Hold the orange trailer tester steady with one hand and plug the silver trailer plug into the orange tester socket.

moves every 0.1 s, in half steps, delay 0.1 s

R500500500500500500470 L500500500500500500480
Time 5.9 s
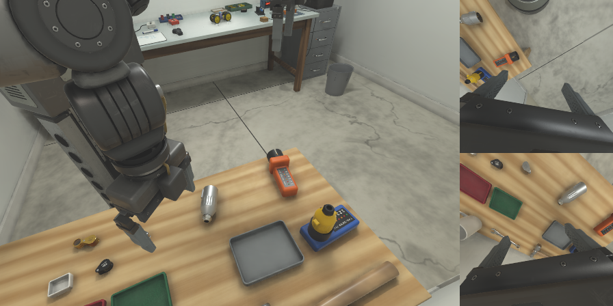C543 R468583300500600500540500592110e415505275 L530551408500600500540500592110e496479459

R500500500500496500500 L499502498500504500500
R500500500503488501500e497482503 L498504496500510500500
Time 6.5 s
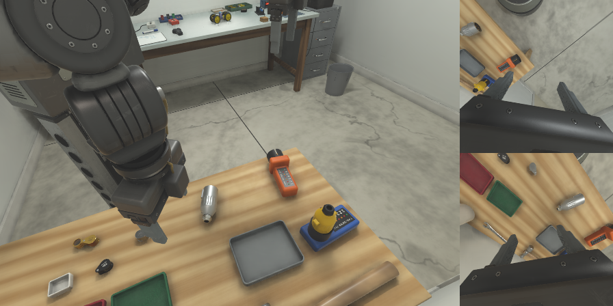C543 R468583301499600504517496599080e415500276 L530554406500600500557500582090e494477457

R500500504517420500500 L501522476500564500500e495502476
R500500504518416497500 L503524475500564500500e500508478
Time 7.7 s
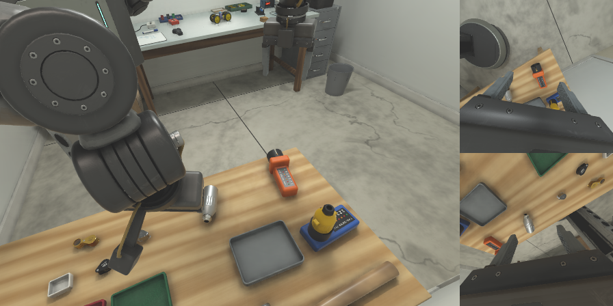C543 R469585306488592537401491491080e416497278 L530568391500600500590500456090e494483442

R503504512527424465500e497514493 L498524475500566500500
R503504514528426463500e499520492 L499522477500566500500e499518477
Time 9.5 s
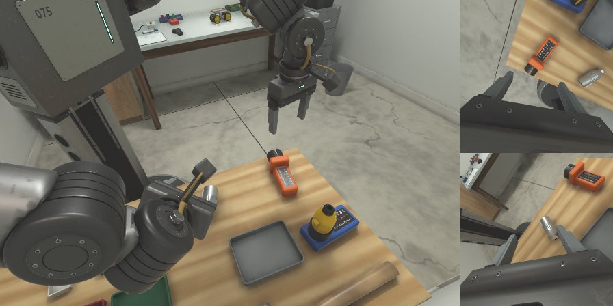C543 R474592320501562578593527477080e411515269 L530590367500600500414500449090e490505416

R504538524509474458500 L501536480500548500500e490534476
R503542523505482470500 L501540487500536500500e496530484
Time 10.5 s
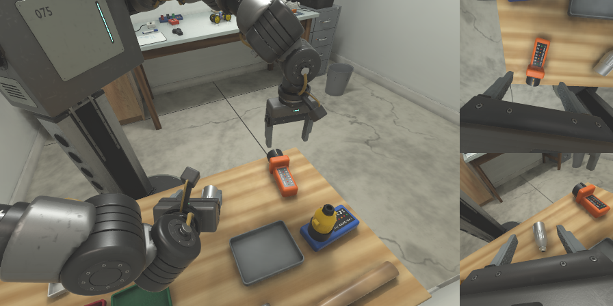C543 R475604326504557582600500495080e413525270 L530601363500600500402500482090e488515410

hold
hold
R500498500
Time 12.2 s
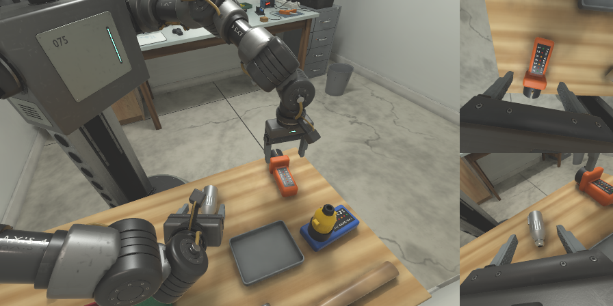C543 R475618326504557582600500495080e413540270 L530616363500600500402500482090e487530410

hold
hold
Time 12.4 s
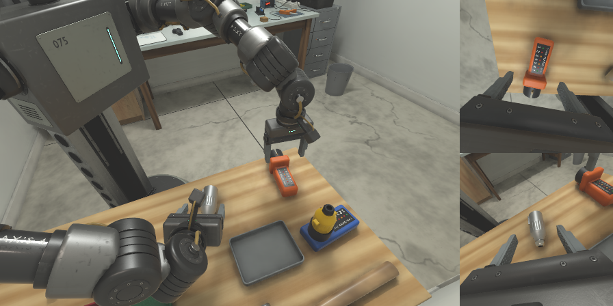C543 R475618326504557582600500495080e413540270 L530616363501600500402501482090e487530410

R499512509500500500482 L501512502500500500482
R499522518 L501524502
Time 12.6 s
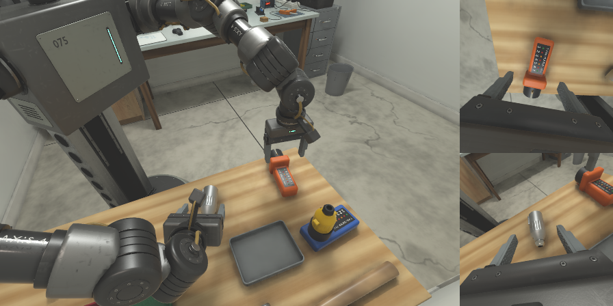C543 R475618326504557582600500495080e413540270 L530616363500600500402500482090e487530410

R499538530 L498544501
R501548540 L498560501e499554492
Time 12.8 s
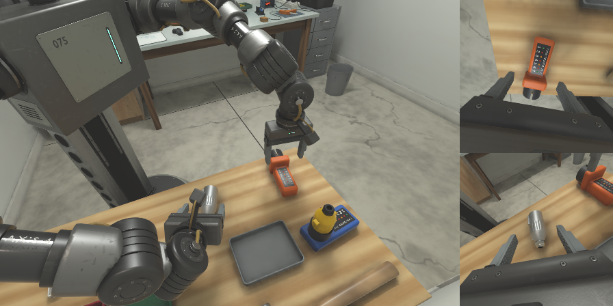C543 R475620328504557582600500495080e414541271 L530618363500600500402500482079e488531410

R501550545 L498568501
R502544542 L498566501
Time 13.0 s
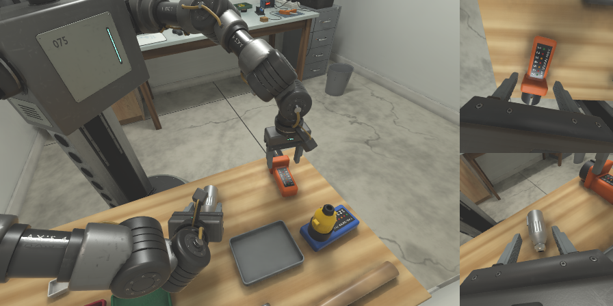C543 R475625332504557582600500495062e415545272 L530624363500600500402500482072e488537409

R500534532 L498550501
R500522522 L498534501
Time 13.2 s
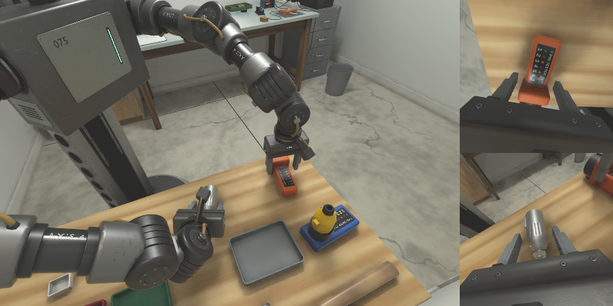C543 R475630336504557582600500495062e417548274 L530631363500600500402500482072e487543408

R500510511 L500516500
hold
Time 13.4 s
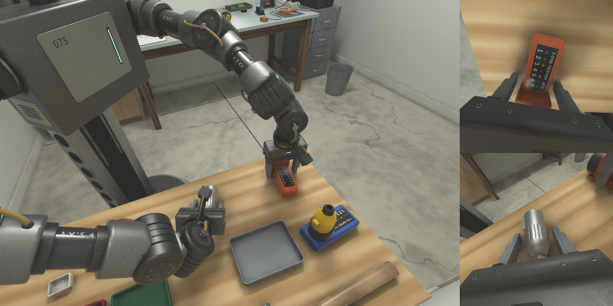C543 R475633339504557582600500495062e418550274 L530635364500600500402500482072e486546408

hold
hold
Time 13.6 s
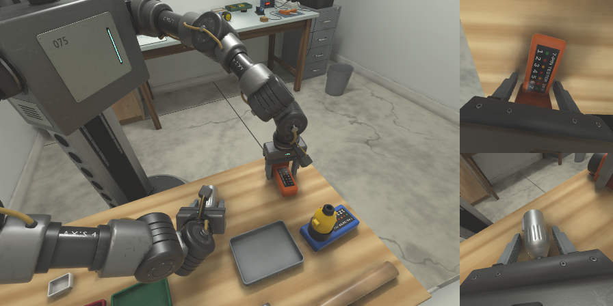C543 R475633339504557582600500495062e419551275 L530636363500600500402500482072e486546408

hold
hold
hold
R498500501
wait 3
R500500500500500500460 L501500502500500500460
R500500500500500500460 L501500502500500500460
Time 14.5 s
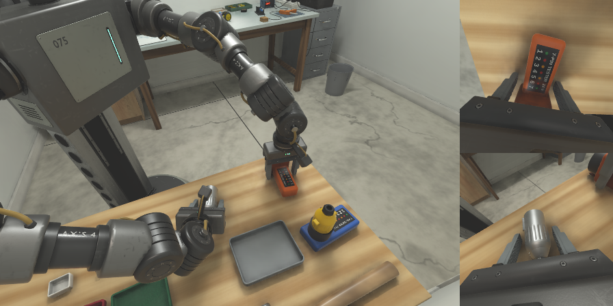C543 R475633339504557582600500495062e418551275 L530636364501600500402501482072e486546408

R500500500500500500460 L500500500500502500460
L498500501500502500460
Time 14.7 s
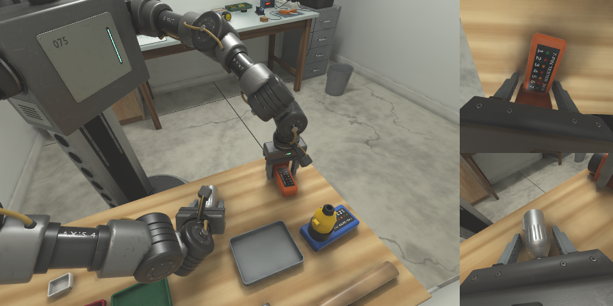C543 R475633339504557582600500495062e418551275 L530636364500600500402501482061e486546408

L498500501500500500490
R500500500500500500460 L500500500500498500490
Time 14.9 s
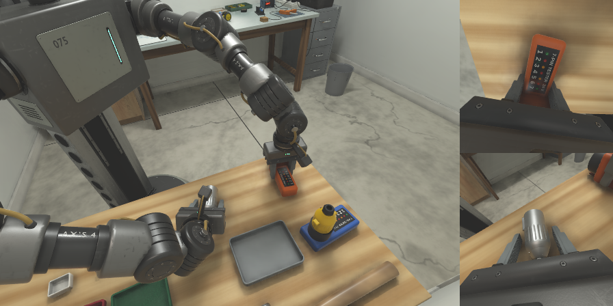C543 R475633339504557582600500495057e418551275 L530636364501600500402501483045e486546408

R500500500500500500460 L500500500498500501490
R500500500500500500490 L500500500498500501490
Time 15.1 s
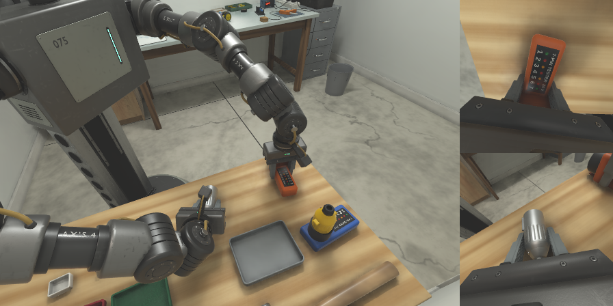C543 R475633339504557582600500495044e418551275 L530636364501600500402501482046e486546408

R500498500500500500490 L500494500
R500494500500500500490 L500484500500500500500
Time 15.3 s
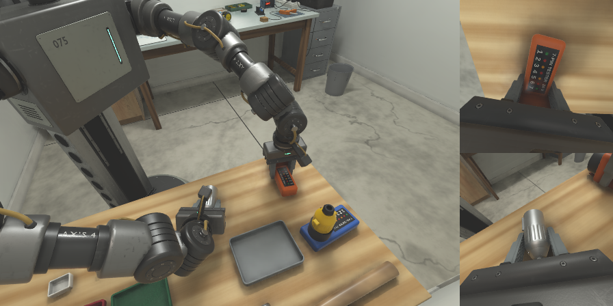C543 R475633339504557582600500495044e418551275 L530636364500600500402500482046e487546408

R500486500 L500470500500498500500
R498476501 L498456501500492500500
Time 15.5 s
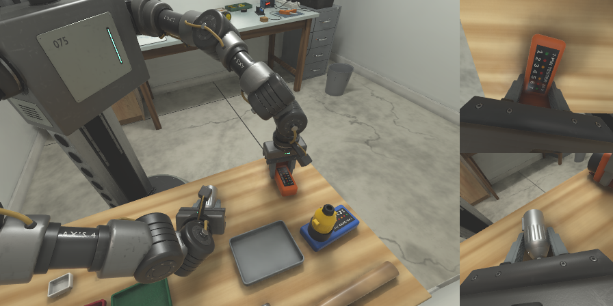C543 R475633339504557582600500495044e418550274 L530635364500600500402500482046e487545409

R498470501501502502500 L494450500499484503500
R500466500502504504500 L488450498495472504500
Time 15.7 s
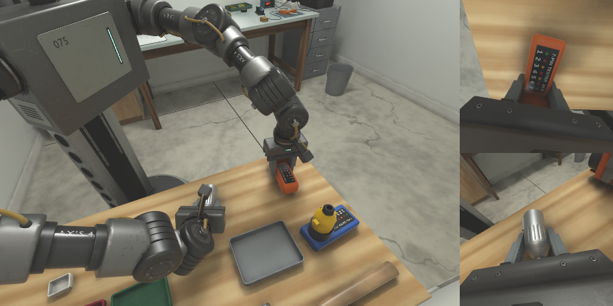C543 R475631339504557582600500495044e418549274 L530631363500600500402500480046e488542409

R501464497501506508500 L481462497494462507500
R503462497503508512500 L480476498492450507500
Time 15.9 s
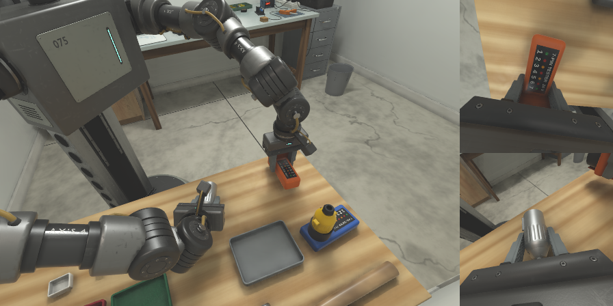C543 R475628339504557582600502494044e417547273 L528626363499600498404498471046e489538411

R505462496504510516500 L477488496492444507500
R502466495504514520500 L476492495492440507500
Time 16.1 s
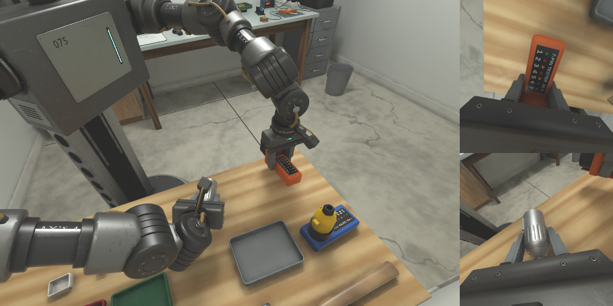C543 R476624339505557582599506491044e416545272 L527623363497600495411495455046e491536414

R503470492505516522500 L474494495492440507500
R503476490506518526500 L474494495490438508500
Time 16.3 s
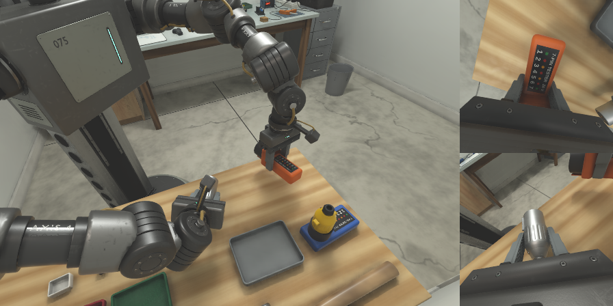C543 R476620338505556583598513486044e415544272 L524622362496600492423492437046e494536418

R505480491507520527500 L476494495490440508500
R507482491506522530500 L476494495490438508500
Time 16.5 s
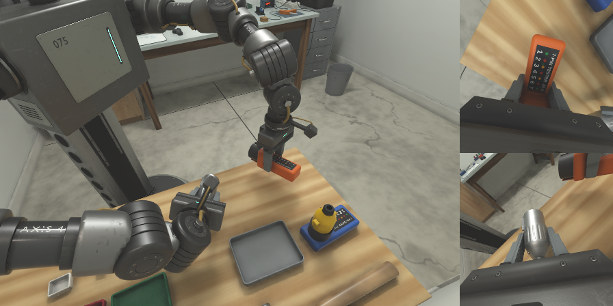C543 R476618337505555584596522480044e414544271 L522622362496599488439488422046e497537423

R506482489507522532500 L476494495490438508500
R504484490507522532500 L479494496490440508500
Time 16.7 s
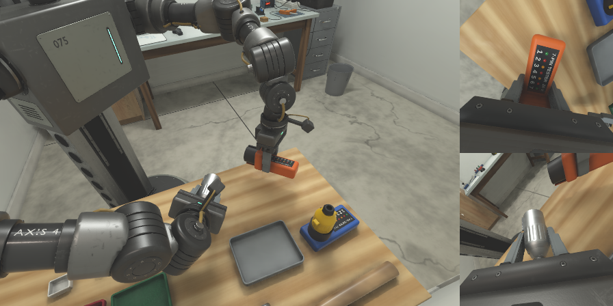C543 R477616336506553584591532473044e413544270 L519621361496599483458483411046e499539428

R505484491506522530500 L477496496490440508500
R505484491506522530500 L479494496490438508500
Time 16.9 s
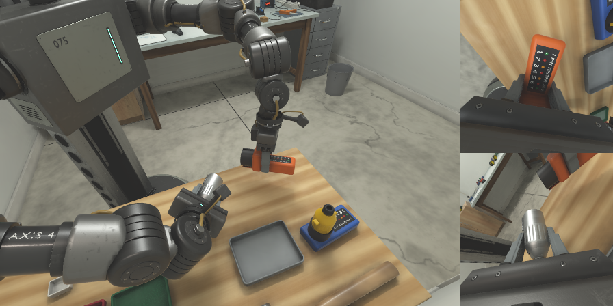C543 R478614335506552585584544467044e412545270 L517621361498598479479479404046e501541432

R504484490506522530500 L477494496491438510500
R505484491506524530500 L479494496493438509500
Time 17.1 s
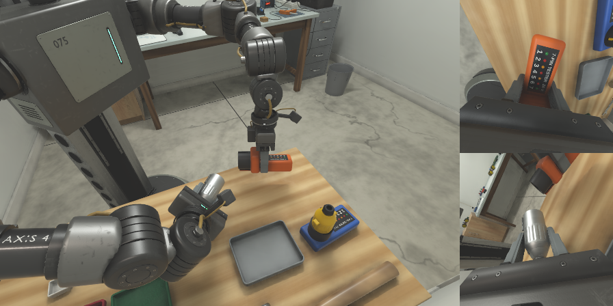C543 R478613334508551586576553462044e411545269 L515621360500597476501476403046e503543436

R506484493507522527500 L477494496492440507500
R509486494506518526500 L479494496492440507500e503514512
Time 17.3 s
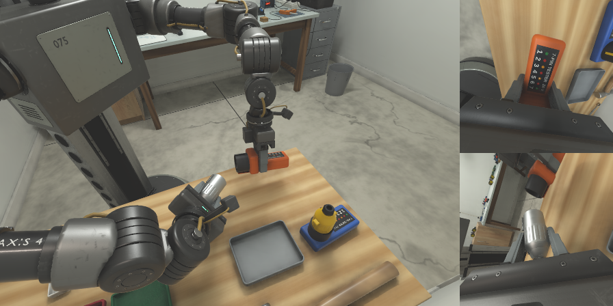C543 R479611333509550586566562457044e410546268 L513620360502596473524473407046e504546438

R507488497505516522500 L479494496490442508500e503498507
R509490501503514518500 L478494494492444507500e501486502
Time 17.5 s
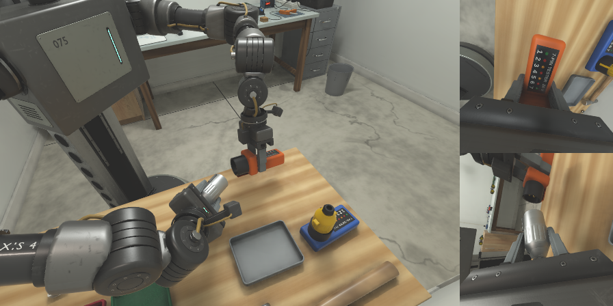C543 R480610332511549586556569454044e409547268 L510619359506596471544472415046e504547439

R507492501504510516500 L477494492492450507500e499484492
R505494502503508512500 L478494489493460505500e497484486
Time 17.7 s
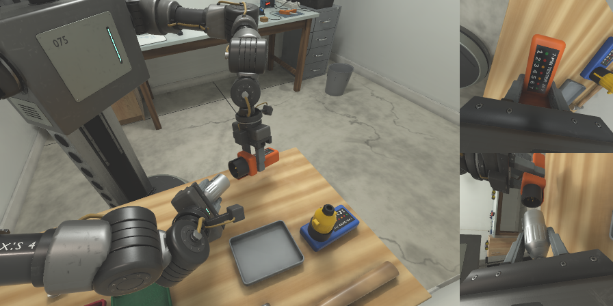C543 R481609332512549586549573452044e409547268 L508619359510595470561470427046e504546439

R505496502501506508500 L484494492497472503500
R504498505 L488494492499484503500
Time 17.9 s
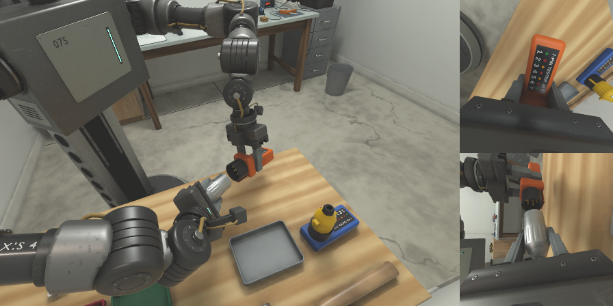C543 R481608332512549587544576452044e409548268 L506619358513594469572470438046e504545438

L491496495498492501500
hold
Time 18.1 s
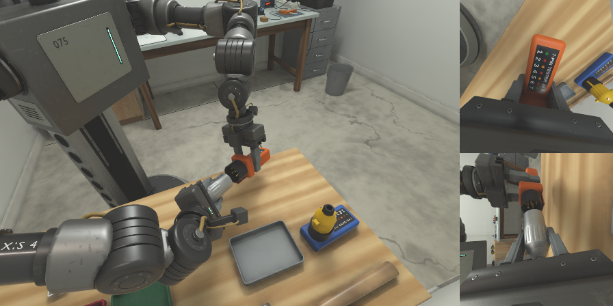C543 R482608332512549586542576451044e409548268 L505618357514594470577471443046e503544437

hold
L500498500
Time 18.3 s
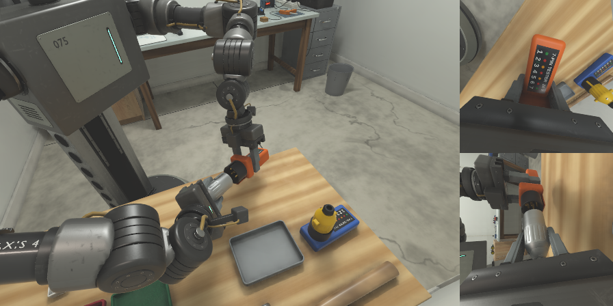C543 R482608333512549586542576451044e409548268 L504618356514594469577470444046e503544437

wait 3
R502500504
R505500507
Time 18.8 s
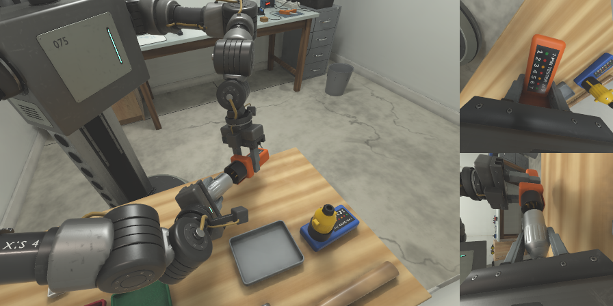C543 R482608333512549586542576451044e409548268 L504618356514594469577470444046e503544437

R506500509
R506500509
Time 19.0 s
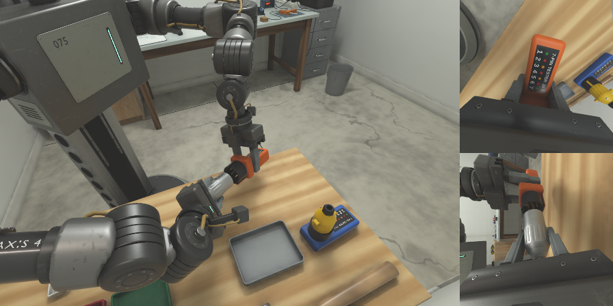C543 R482609333512549586542576451044e410548269 L504618356514594469577470444046e503544437

R506500509
R506500510
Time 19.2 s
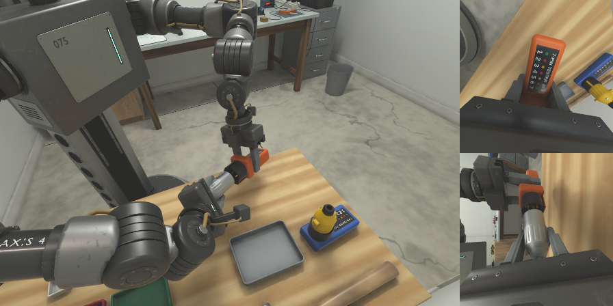C543 R483609334512549586542576451044e410548269 L504618356514594469577470444046e503544437

R506502510500502500500
R506502510
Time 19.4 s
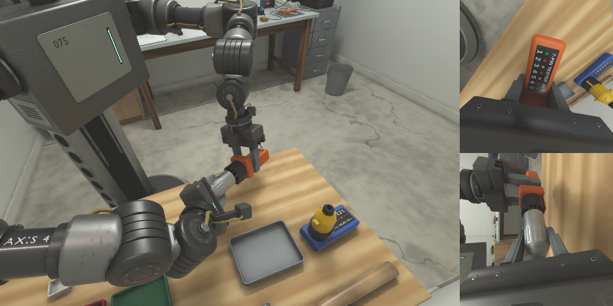C543 R484609335512549586542576451044e411549269 L504618356514594469577470444046e503544437

R506500509
R506498509
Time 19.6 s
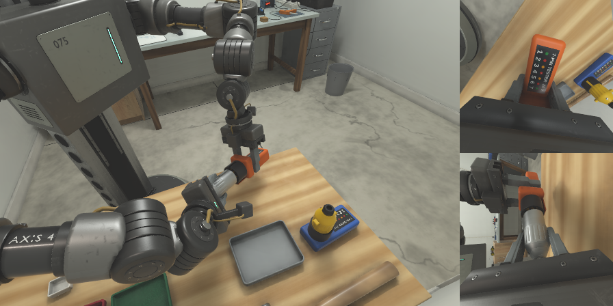C543 R484609336513549586541576451044e412549270 L504618356514594469577470444046e503544437

R506500509
R506500510
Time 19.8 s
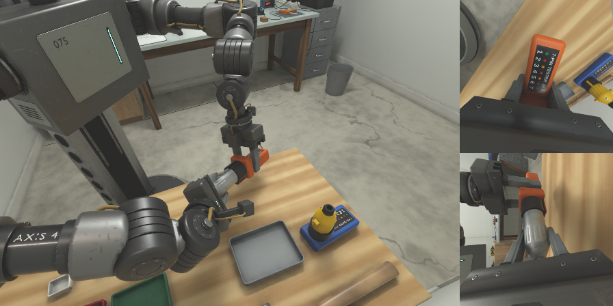C543 R485609337513549586542576451044e412549270 L504618356514594469577470444046e503544437

R508500510
R508500510
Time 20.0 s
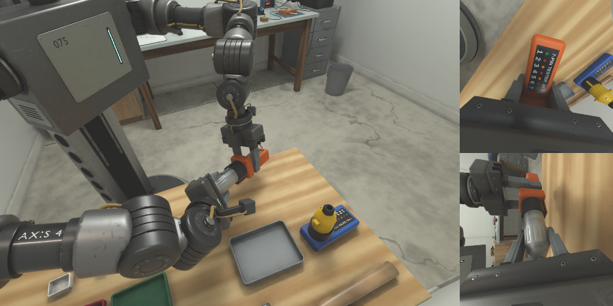C543 R486610338513549586542576451044e413550271 L504618356514594469577470444046e503544437

R506500510
R506500510
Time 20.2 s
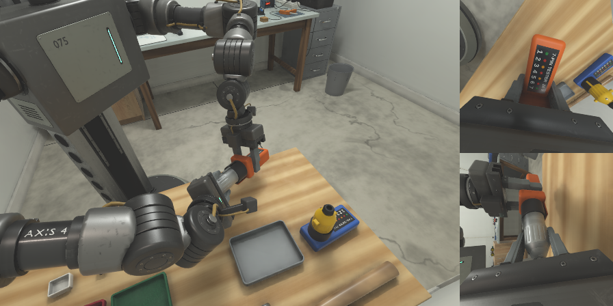C543 R487610339513549586542576451044e414550271 L504618356514594469577470444046e503544437

R506500509
R506500509
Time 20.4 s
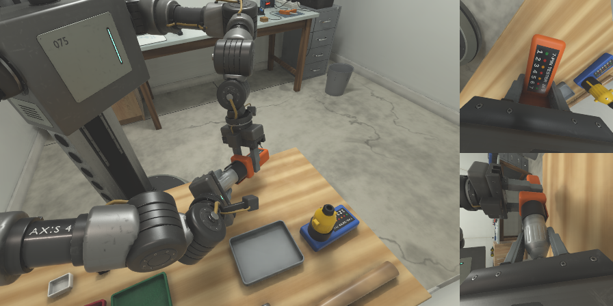C543 R487610340513549586542576451044e415550272 L504618356514594469577470444046e503544437

R508500510
R509500511
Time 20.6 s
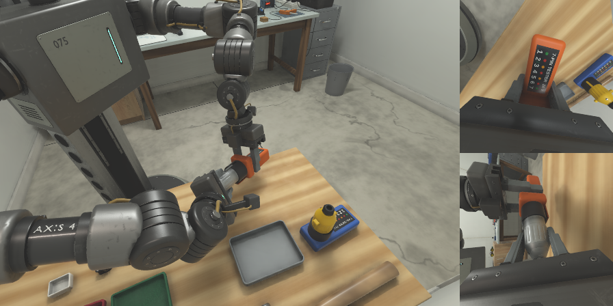C543 R488610341513549586542576450044e416550272 L505618356514594470577470444046e503544437

R506500510
hold
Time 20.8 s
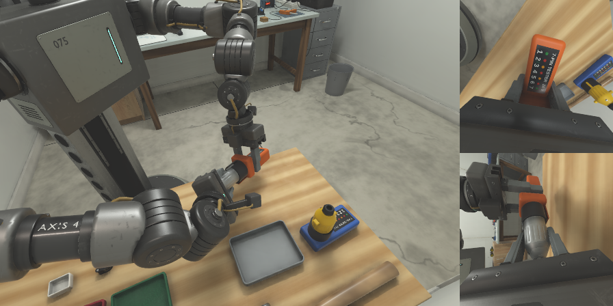C543 R489610341513549586542576450044e416550273 L505618357514594470578471444046e503544437

hold
R498498501502500499510
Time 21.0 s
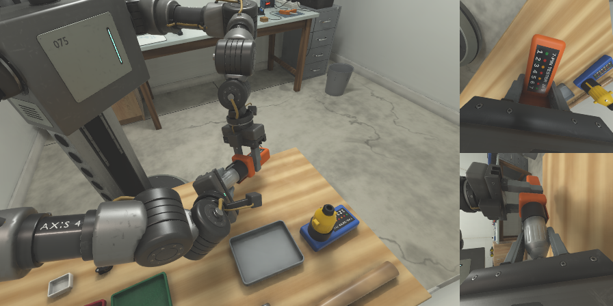C543 R489610341513549586542576450044e417550273 L505618357514594470578471444046e503544437

R494496496502502499508
R493496494503504497500
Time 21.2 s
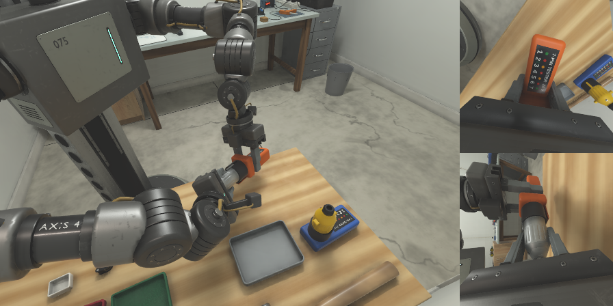C543 R488610341513549586542576451046e416550273 L505618357514594470578470444046e503544437

R492500490505510491500
R490498487508516482500e442522470
